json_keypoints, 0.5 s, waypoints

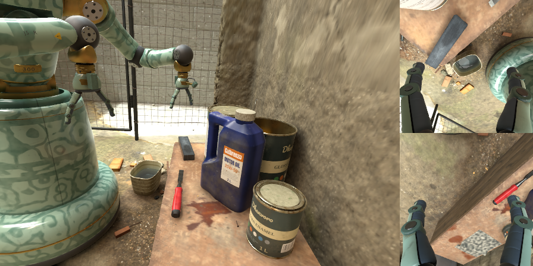R 353 58 257, 0 0 -100, 0 100 0, 83, tips 0 -49 96, 0 49 97. L 281 404 225, 0 0 -100, 0 -100 0, 83, tips 0 50 96, 0 -49 97. Camera 850 -117 413, -62 69 -36, 72 69 6
{"right": {"points": [352.9, 58.0, 377.5, 352.8, 6.2, 257.5, 352.9, 109.4, 257.4], "thumb": [0.0, -49.5, 96.5], "index": [0.0, 49.0, 96.9]}, "left": {"points": [281.0, 403.8, 345.4, 280.9, 352.1, 225.4, 280.8, 455.3, 225.3], "thumb": [0.0, 49.6, 96.4], "index": [0.0, -49.3, 96.7]}}

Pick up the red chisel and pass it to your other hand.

{"left": {"points": [304.6, 376.5, 324.2, 301.0, 338.2, 203.3, 309.6, 419.8, 205.0], "thumb": [0.0, 36.1, 96.7], "index": [0.0, -35.4, 97.2]}}
